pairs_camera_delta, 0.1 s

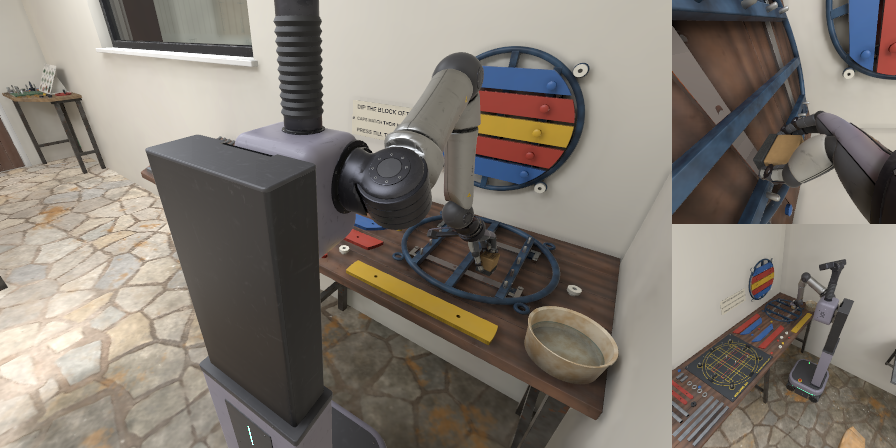R 397 102 872, 31 92 22, 69 -38 61, 40, tips 13 11 105, 20 63 106, 5 63 106, -9 36 47. Base. Camera 594, 0 -86 -51

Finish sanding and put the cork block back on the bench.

position x=+52 y=-22 z=-17 rotation rx=+0.2 ry=+1.4 rz=+1.5 grip=-15 thumb thumb_x=+2 thumb_y=+27 thumb_z=-6 index index_x=-1 index_y=-12 index_z=-2 middle middle_x=+0 middle_y=-11 middle_z=-4 ring ring_x=+0 ring_y=+1 ring_z=-1 | base forward=+0 left=+0 turn_left=+0.0
